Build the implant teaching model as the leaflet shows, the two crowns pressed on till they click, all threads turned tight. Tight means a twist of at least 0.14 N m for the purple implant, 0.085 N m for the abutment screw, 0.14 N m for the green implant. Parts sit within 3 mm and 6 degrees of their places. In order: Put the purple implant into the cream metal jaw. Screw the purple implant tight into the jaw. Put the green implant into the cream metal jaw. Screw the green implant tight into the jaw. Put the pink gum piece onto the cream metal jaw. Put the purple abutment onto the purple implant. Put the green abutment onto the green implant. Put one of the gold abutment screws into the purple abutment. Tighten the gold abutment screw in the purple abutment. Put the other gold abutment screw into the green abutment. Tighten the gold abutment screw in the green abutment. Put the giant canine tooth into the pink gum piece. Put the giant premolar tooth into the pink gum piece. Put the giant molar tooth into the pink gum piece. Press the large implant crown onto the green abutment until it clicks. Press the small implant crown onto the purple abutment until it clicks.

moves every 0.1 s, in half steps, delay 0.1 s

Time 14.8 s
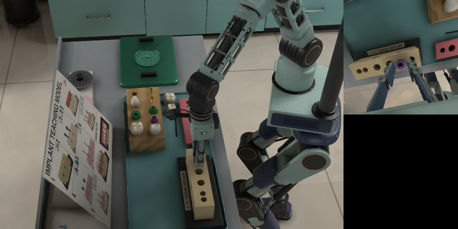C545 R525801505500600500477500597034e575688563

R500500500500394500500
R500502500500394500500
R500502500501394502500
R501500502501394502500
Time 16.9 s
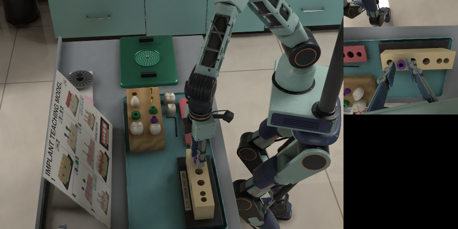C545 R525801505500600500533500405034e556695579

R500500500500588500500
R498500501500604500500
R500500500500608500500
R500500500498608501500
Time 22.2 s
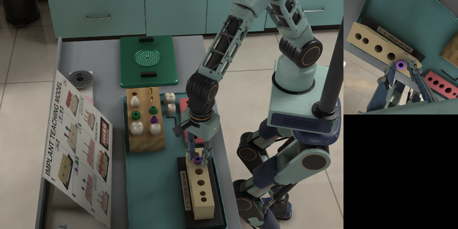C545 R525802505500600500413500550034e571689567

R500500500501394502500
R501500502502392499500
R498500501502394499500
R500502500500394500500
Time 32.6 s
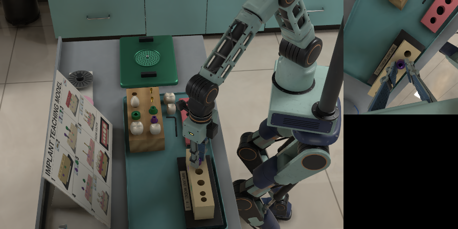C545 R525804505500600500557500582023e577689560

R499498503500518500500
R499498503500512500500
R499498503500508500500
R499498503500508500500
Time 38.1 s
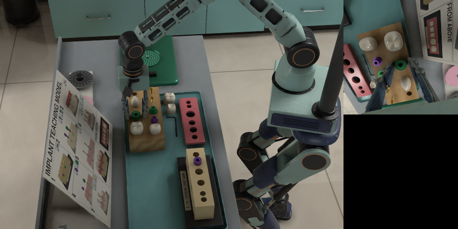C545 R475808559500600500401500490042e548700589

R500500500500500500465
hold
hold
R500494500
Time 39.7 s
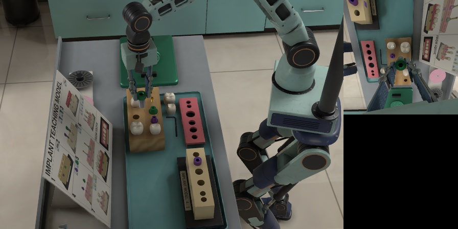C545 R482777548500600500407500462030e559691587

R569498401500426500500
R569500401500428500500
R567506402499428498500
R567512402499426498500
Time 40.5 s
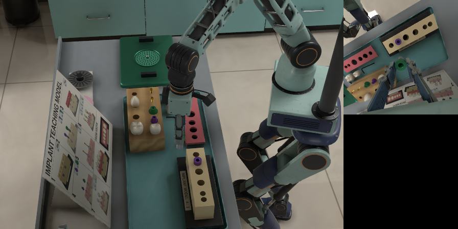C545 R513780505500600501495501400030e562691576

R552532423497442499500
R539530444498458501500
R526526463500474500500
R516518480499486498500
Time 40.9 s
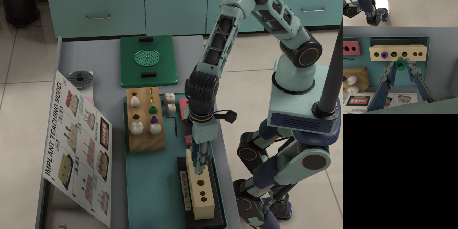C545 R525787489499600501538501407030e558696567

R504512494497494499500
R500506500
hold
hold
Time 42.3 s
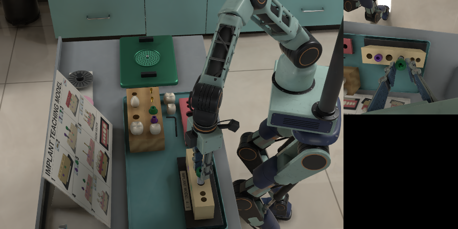C545 R527794487499600500544500410030e557698565

R500510500
R500512500
R500512500
R500510500
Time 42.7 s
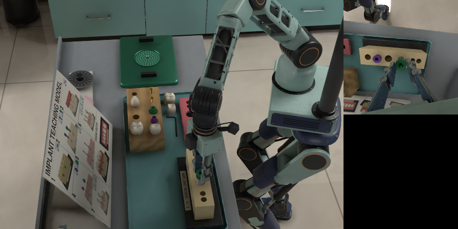C545 R527796487499600500544500410030e556699565

R500510500
R500510500
R500510500
R500510500
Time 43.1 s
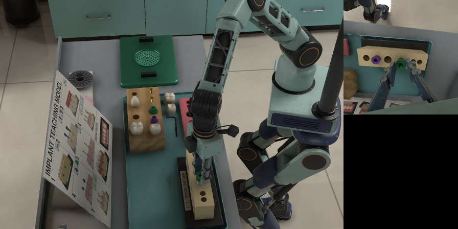C545 R527799486499600500544500410030e555700565

R500512500
R500512500
R499510503
R500500500
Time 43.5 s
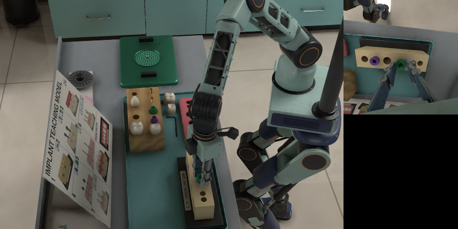C545 R527801486499600500544500410030e555700564

hold
hold
hold
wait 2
R499500503502546499500
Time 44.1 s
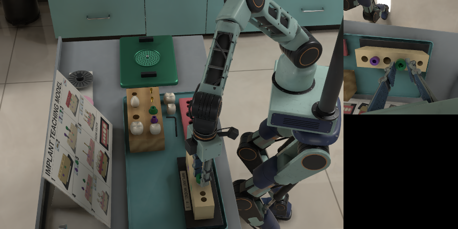C545 R527801486499600500544500410030e555700564

R499500503499592498500
R501500502500606500500
R501500502500606500500
R501500502500608500500
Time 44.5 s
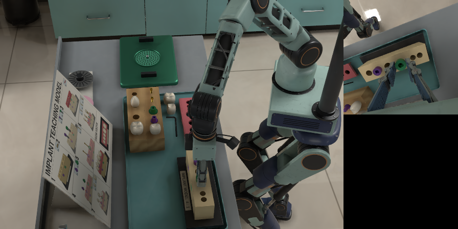C545 R527801486500600500491500400030e558699562

R501500502500606500500
R500500500500608500500
R500500500500606500500
R500498500500606500500
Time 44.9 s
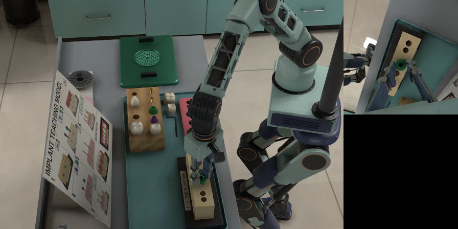C545 R527801487500600500420500440030e563697558

R500498500500608500500
R500498500498608501500
R500498500498606501500
R500498500500608500500
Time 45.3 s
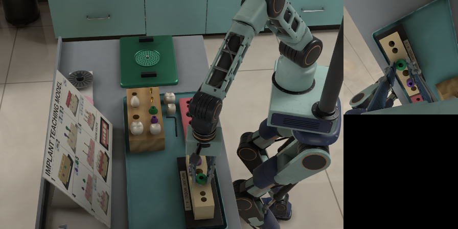C545 R527801487500600500401500517030e568695555

R500498500500608500500
R500498500498608501500
R499498498498608501500
R499498498497608499500
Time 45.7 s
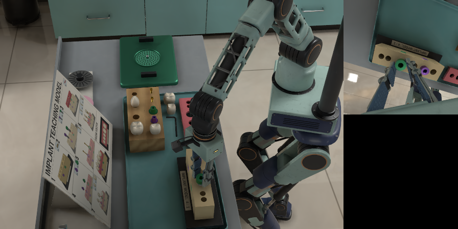C545 R527801487500600500446500584030e573695552

R499498498497606499500
R499498498498606501500
R500498500498608501500
R500498500498608501500
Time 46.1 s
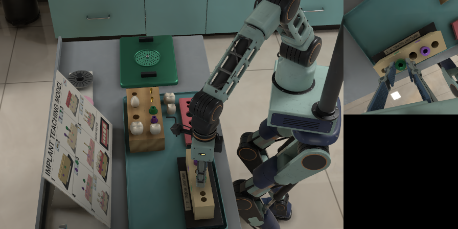C545 R527802487500600500524500597030e576695549

R500498500498606501500
R500498500498608501500
R500498500498608501500e526502480
R500498500498608501500
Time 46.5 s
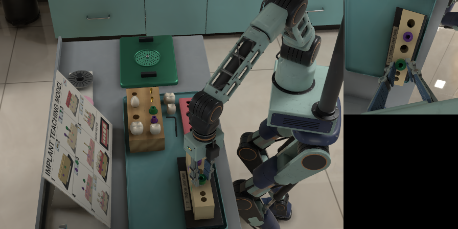C545 R527802487500600500588500548030e581695545

R500498500501600502500
R500498500501562502500
hold
hold
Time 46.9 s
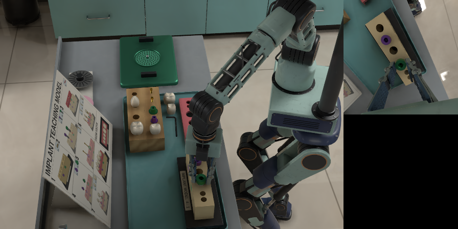C545 R527802487500600500598500482030e585696542

hold
R500498500500498500510
R500498500500488500500
R500498500501452502500
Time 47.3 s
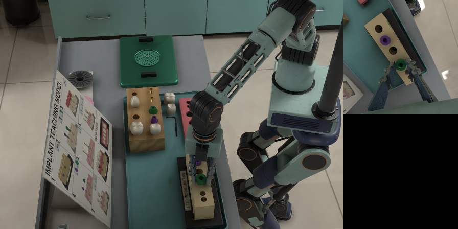C545 R526802486500600500598500482032e585696542

R500500500501414502500
R501500502500396500500
R501502502500392500500
R500502500500394500500
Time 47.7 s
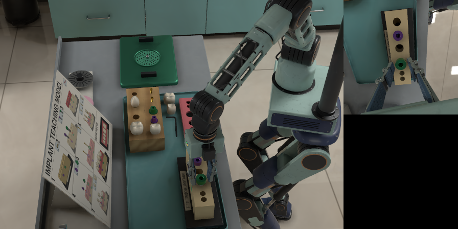C545 R527801487500600500593500537040e582695545

R500500500500394500500
R498500501501394502500
R500500500501394502500
R500500500502392499500
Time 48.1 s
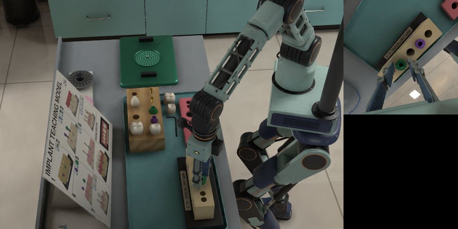C545 R527802487500600499537501593040e578694548

R498500501502394499500
R500500500500394500500
R500500500500392500500
R500500500500394500500
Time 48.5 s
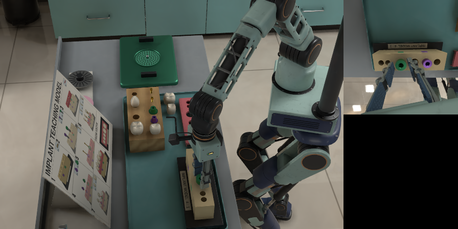C545 R527802486500600500456500590040e573695552

R500500500500396500500
R501500502501394502500
R500502500503392501500
R500502500502394499500
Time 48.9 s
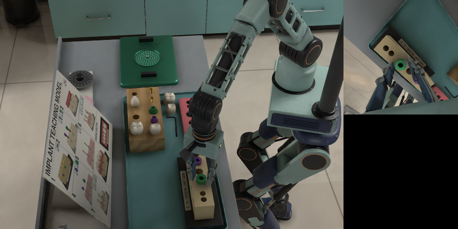C545 R527801487500600500405500530040e568695555

R500500500500394500500
R501500502500394500500
R500500500500392500500
R499502498500392500500
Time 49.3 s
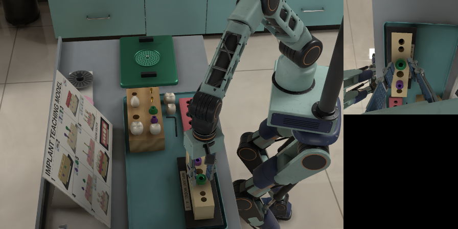C545 R527801487500600500413500451040e563697558

R500500500501394502500
R501500502501392502500e483508512
R501500502502392499500
R500500500502394499500
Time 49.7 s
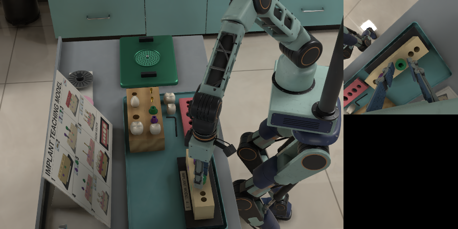C545 R527801487500600500477500403040e559699562

R497500499500402500500
R500502500500440500500
R500502500500480500500
hold
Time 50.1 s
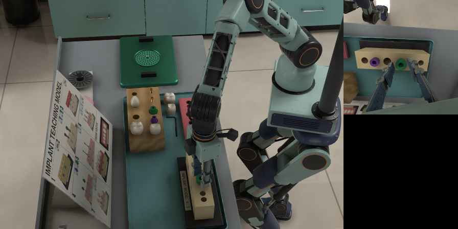C545 R526801487500600500542500409040e554701564

R500500500
R500500500500500500460
R500500500500502500500
R500500500500512500500
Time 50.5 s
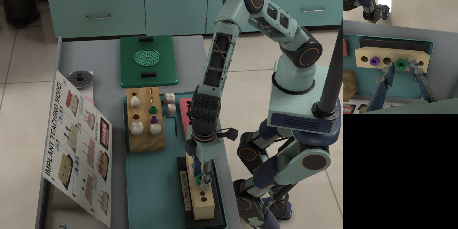C545 R527802487500600500544500410033e554701564

R501500502500550500500
R501500502500588500500
R501500502500604500500
R500500500500608500500
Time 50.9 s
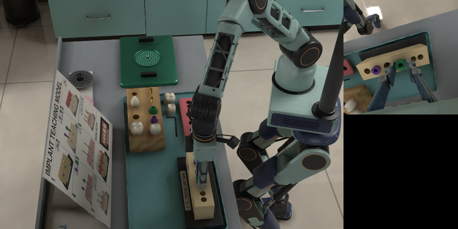C545 R527802486500600500499500400030e557700563

R500498500500608500500
R500498500498608501500
R500498500498608501500
R500498500500608500500
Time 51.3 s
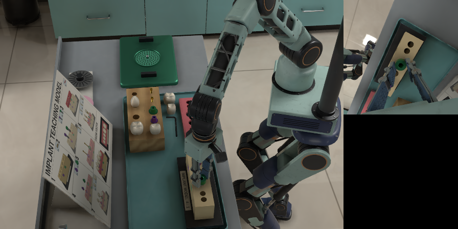C545 R527802486501600500426501433030e562698559

R500498500500608500500
R500498500500608500500
R500498500500608500500
R500498500498606501500
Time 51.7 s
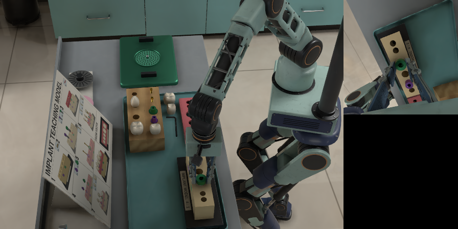C545 R527802487501600500400501509030e567696556

R500498500498606501500
R500498500500606500500
R500498500499608498500
R500498500497608499500
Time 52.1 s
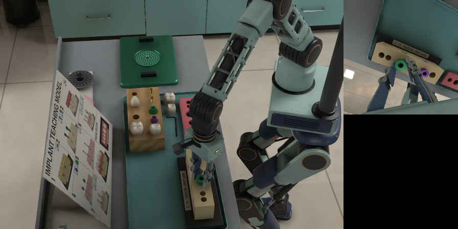C545 R527802487500600500439500579030e571695553

R500498500498608501500
R500498500500608500500
R500498500498608501500
R500498500498606501500
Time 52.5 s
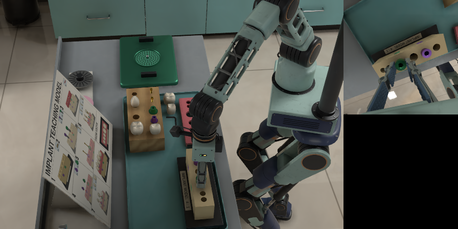C545 R527802487500600500517500599030e575695549

R500498500498606501500e524500481
R500498500498608501500
R500498500498608501500
R500498500498606501500
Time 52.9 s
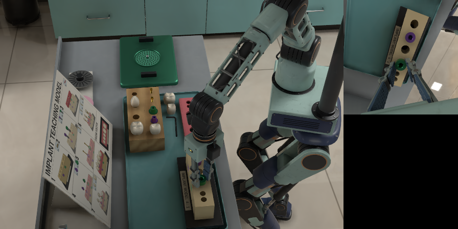C545 R527803487500600500584500555030e580695546

R500498500500606500500
R500498500500598500500
R500496500500558500500
R500496500500520500500
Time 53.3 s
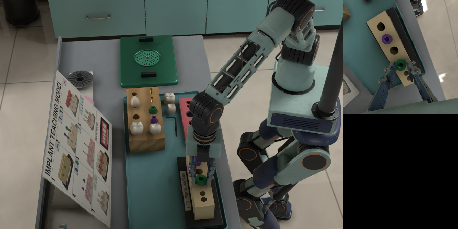C545 R527803487500600500599500484030e584696542

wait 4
R500494500
hold
hold
R500492500500498500510
R500492500500488500500
R500494500500452500500
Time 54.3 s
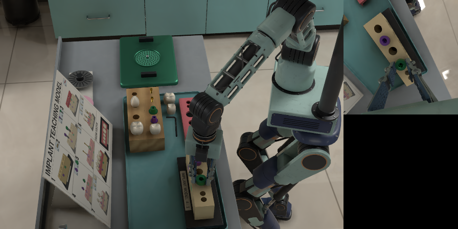C545 R527803487500600500598500481030e585696542

R503502501500414500500
R501504502500396500500
R501502502500394500500
R500502500501394502500
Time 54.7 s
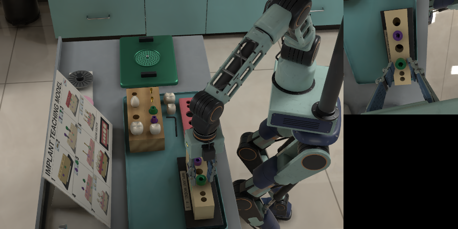C545 R527802487500600500593500536040e582695545

R500500500501392502500
R501500502502394499500
R498500501502394499500
R500500500500394500500
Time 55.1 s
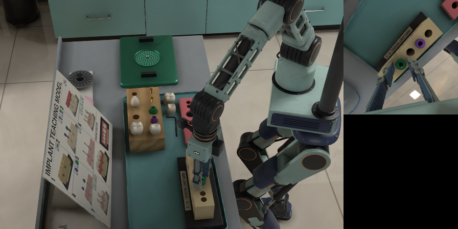C545 R527802487500600500537500593040e577694548

R500500500500394500500
R500500500501392502500
R500500500503392501500
R501500502502394499500
